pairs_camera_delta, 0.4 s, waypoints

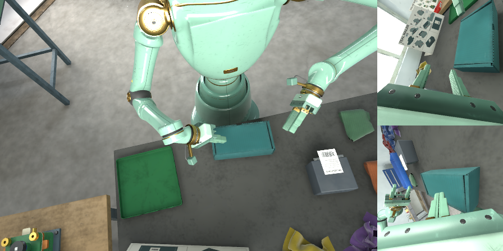R 121 51 864, 83 14 54, -55 39 73, 0. L 343 8 812, -48 87 14, 6 -12 99, 48. Base. Camera 941, -14 -40 -91

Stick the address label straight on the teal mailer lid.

R: position x=+4 y=+1 z=-13 rotation rx=-0.8 ry=-8.7 rz=+2.7 grip=+5 | L: position x=+96 y=+8 z=-20 rotation rx=+1.9 ry=+0.2 rz=-2.5 grip=-9 | base forward=+0 left=+0 turn_left=+0.0
